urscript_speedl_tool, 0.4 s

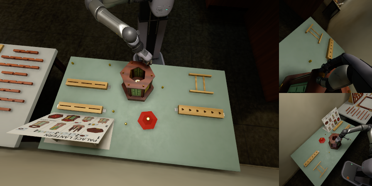R 46 642 440, -3 100 -2, 90 2 -43, 9, tips 12 26 104, 20 47 106, 6 47 105, -9 35 47. Base. Camera 865, 1 93 36, 100 -1 0

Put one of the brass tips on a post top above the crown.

speedl(in_tool([0.001, -0.004, -0.031, -0.03, 0.08, 0.00]), a=5)
rq_move(202)
set_thumb([-0.001, -0.032, 0.006])
set_index([0.003, 0.019, 0.003])
set_middle([0.002, 0.022, 0.006])
set_ring([0.000, 0.000, 0.000])
set_base([0.000, 0.000, 0.000])
